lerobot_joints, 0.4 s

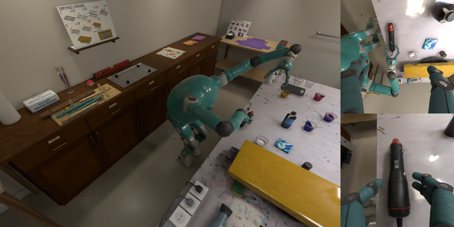R joints 126 53 -91 121 78 -32 111, 424 113 59, 7 70 -71, 99 -11 -1, 63, tips 0 -40 145, 12 40 147, -12 40 147. L joints 148 85 -78 67 -45 115 27, 494 304 369, -7 -50 -86, 99 -14 1, 126, tips 0 75 145, 12 -74 147, -12 -74 147. Torso joints 307. Base. Camera 574 -1039 1007, -47 57 -67, 77 64 0
{"right_j1.pos": 125.7, "right_j2.pos": 52.5, "right_j3.pos": -90.8, "right_j4.pos": 121.3, "right_j5.pos": 78.2, "right_j6.pos": -31.7, "right_j7.pos": 110.9, "right_grip.pos": 50, "right_thumb_x.pos": 0.0, "right_thumb_y.pos": -40.3, "right_thumb_z.pos": 145.1, "right_index_x.pos": 11.5, "right_index_y.pos": 40.1, "right_index_z.pos": 146.7, "right_middle_x.pos": -11.5, "right_middle_y.pos": 40.2, "right_middle_z.pos": 146.5, "left_j1.pos": 148.2, "left_j2.pos": 85.3, "left_j3.pos": -77.6, "left_j4.pos": 67.4, "left_j5.pos": -44.6, "left_j6.pos": 114.7, "left_j7.pos": 27.3, "left_grip.pos": 100, "left_thumb_x.pos": 0.0, "left_thumb_y.pos": 75.1, "left_thumb_z.pos": 145.4, "left_index_x.pos": 11.5, "left_index_y.pos": -74.0, "left_index_z.pos": 146.6, "left_middle_x.pos": -11.5, "left_middle_y.pos": -74.0, "left_middle_z.pos": 146.6, "t1.pos": 307.4, "forward.pos": 0.0, "left.pos": 0.0, "turn_left.pos": 0.0}

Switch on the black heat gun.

{"right_j1.pos": 124.1, "right_j2.pos": 50.3, "right_j3.pos": -92.4, "right_j4.pos": 119.9, "right_j5.pos": 73.3, "right_j6.pos": -30.5, "right_j7.pos": 113.6, "right_grip.pos": 49, "right_thumb_x.pos": 0.0, "right_thumb_y.pos": -40.3, "right_thumb_z.pos": 146.1, "right_index_x.pos": 11.5, "right_index_y.pos": 39.2, "right_index_z.pos": 146.7, "right_middle_x.pos": -11.5, "right_middle_y.pos": 39.2, "right_middle_z.pos": 146.5, "left_j1.pos": 148.6, "left_j2.pos": 85.1, "left_j3.pos": -77.5, "left_j4.pos": 67.2, "left_j5.pos": -44.6, "left_j6.pos": 114.9, "left_j7.pos": 27.5, "left_grip.pos": 100, "left_thumb_x.pos": 0.0, "left_thumb_y.pos": 75.1, "left_thumb_z.pos": 145.4, "left_index_x.pos": 11.5, "left_index_y.pos": -74.0, "left_index_z.pos": 146.6, "left_middle_x.pos": -11.5, "left_middle_y.pos": -74.0, "left_middle_z.pos": 146.6, "t1.pos": 305.4, "forward.pos": -0.1, "left.pos": -0.1, "turn_left.pos": 0.0}
